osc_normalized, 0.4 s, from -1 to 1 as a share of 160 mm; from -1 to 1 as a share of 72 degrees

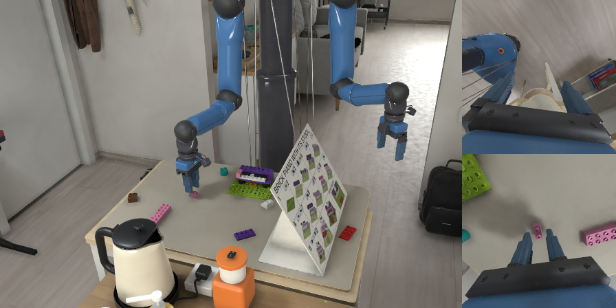R 374 -422 54, 0 0 -100, 78 -62 0, 30. L 406 301 125, 1 0 -100, 98 20 1, 94. Base. Camera 1739 -419 938, -87 9 -49, 14 99 -6

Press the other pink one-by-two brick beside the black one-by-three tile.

[-0.009, 0.003, -0.069, 0.000, 0.000, 0.000, 0.35, 0.000, 0.000, 0.000, 0.000, 0.000, 0.000, -1.00, 0.000, 0.000, 0.000]
